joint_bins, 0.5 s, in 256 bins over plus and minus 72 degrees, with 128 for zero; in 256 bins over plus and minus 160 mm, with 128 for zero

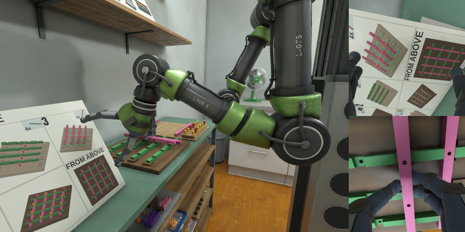R joints -13 16 89 36 -94 110, 551 -50 62, 0 -5 -100, 0 -100 5, 11, tips 0 -15 146, 12 14 147, -12 14 147. L joints 12 -15 135 0 -104 0, 471 302 166, 81 17 -56, -55 -12 -83, 126, tips 0 75 145, 12 -74 147, -12 -74 147. Torso joints 663. Base. Camera 100 659 336, 40 -89 -21, -91 -41 0

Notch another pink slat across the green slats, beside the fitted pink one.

129 128 127 129 128 127 0 128 128 128 128 128 128 128 128 128 128 128 128 128 128 128 255 128 128 128 128 128 128 128 128 128 128 128 128 128
